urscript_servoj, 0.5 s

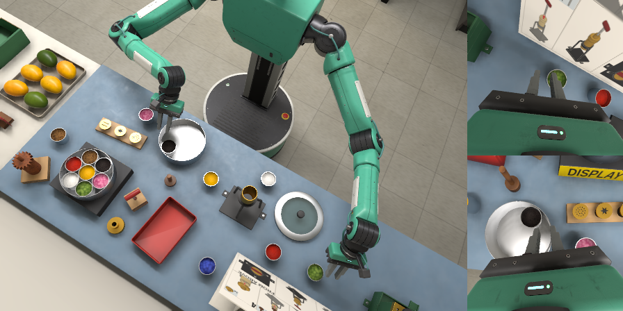R joints 63 34 -60 114 -132 96 49, 615 -120 98, 49 7 -87, 25 -97 6, 22. L joints 56 50 -23 60 -131 77 10, 758 647 93, 53 10 -84, 31 -95 7, 22. Torso joints 556. Base. Camera 1011 307 1194, -37 -12 -92, -50 86 9
servoj([1.1053, 0.5943, -1.0483, 1.9924, -2.3027, 1.6697, 0.8626]) # right
rq_move(205) # right
servoj([0.9700, 0.8711, -0.4096, 1.0550, -2.2843, 1.3352, 0.1691]) # left
rq_move(204) # left
set_torso([0.556])
set_base([0.000, 0.000, 0.0000])

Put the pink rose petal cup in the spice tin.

servoj([1.0163, 0.7890, -0.9991, 2.1223, -2.2935, 1.6634, 0.9284]) # right
servoj([0.9710, 0.8702, -0.4100, 1.0509, -2.2845, 1.3336, 0.1671]) # left
set_base([0.000, 0.000, -0.0001])
